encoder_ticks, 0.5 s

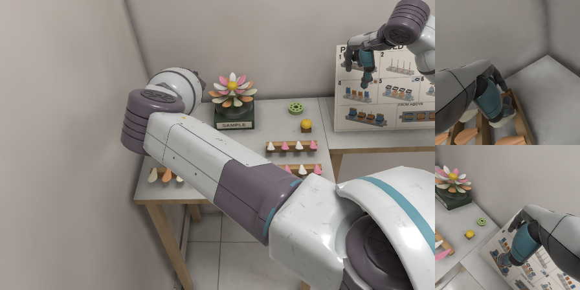R joints 61 37 -35 119 35 -101 45, 681 -164 249, 0 0 -100, 100 0 0, 46, tips 22 12 153, 22 103 155, 8 54 93. L joints 105 34 -123 61 -113 67 -66, 891 436 35, 5 -2 -100, -31 -95 0, 5, tips 24 -40 133, 27 -77 135, 8 -55 93. Torso joints 525. Base. Camera -100 410 928, 68 -10 -72, -25 -96 -11
2748,2464,1650,3404,2449,895,2560,46,22,12,153,22,103,155,8,54,93,3248,2437,648,2743,757,2813,1294,5,24,-40,133,27,-77,135,8,-55,93,525,0,0,2048

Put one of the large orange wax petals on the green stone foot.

2749,2464,1650,3403,2449,895,2559,46,22,13,153,22,104,155,8,54,93,3246,2436,647,2742,756,2813,1294,0,24,-45,133,27,-71,135,9,-55,93,525,0,0,2048
